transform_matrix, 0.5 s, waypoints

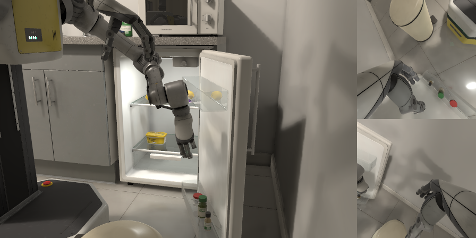R 479 -141 861, 0 0 -100, 100 0 0, 104, tips 9 -10 133, 25 112 135, 7 113 135, -11 113 131. L 572 200 493, 11 63 -76, -22 77 60, 56, tips 13 -15 134, 25 -87 135, 7 -87 135, -11 -43 71. Camera 787 -886 909, -22 94 -26, 97 22 0
right matrix: 0.000 1.000 -0.002 0.479 1.000 0.000 -0.001 -0.141 -0.001 -0.002 -1.000 0.861; gripper: 0.104; thumb: 0.009 -0.010 0.133; index: 0.025 0.112 0.135; middle: 0.007 0.113 0.135; ring: -0.011 0.113 0.131
left matrix: -0.968 -0.225 0.114 0.572 -0.103 0.767 0.634 0.200 -0.230 0.601 -0.765 0.493; gripper: 0.056; thumb: 0.013 -0.015 0.134; index: 0.025 -0.087 0.135; middle: 0.007 -0.087 0.135; ring: -0.011 -0.043 0.071

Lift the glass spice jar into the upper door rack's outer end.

right matrix: 0.000 1.000 -0.001 0.478 1.000 0.000 -0.001 -0.141 -0.001 -0.001 -1.000 0.739
left matrix: -0.968 -0.225 0.114 0.571 -0.103 0.767 0.634 0.200 -0.230 0.602 -0.765 0.372; gripper: 0.055; thumb: 0.012 -0.015 0.134; index: 0.026 -0.086 0.135; middle: 0.006 -0.087 0.135; ring: -0.010 -0.043 0.071
